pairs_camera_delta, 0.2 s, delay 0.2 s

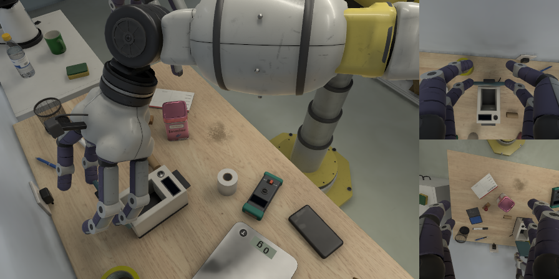R -139 -250 812, 1 62 78, 71 55 -45, 202, tips 29 -117 235, 29 116 235, -29 116 235, -29 -116 235. L -229 114 622, -40 79 47, -63 -60 49, 86, tips 29 56 235, 29 -56 235, -29 -58 235, -29 59 235. Camera 742, -1 -62 -78

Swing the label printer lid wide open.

R: position x=+0 y=+0 z=+0 rotation rx=+0.0 ry=+0.0 rz=+0.0 | L: position x=-1 y=+3 z=+0 rotation rx=-0.7 ry=-0.5 rz=+0.5 grip=+29 thumb thumb_x=+0 thumb_y=+14 thumb_z=+0 index index_x=+0 index_y=-15 index_z=+0 middle middle_x=+0 middle_y=-12 middle_z=-1 ring ring_x=+0 ring_y=+6 ring_z=-2
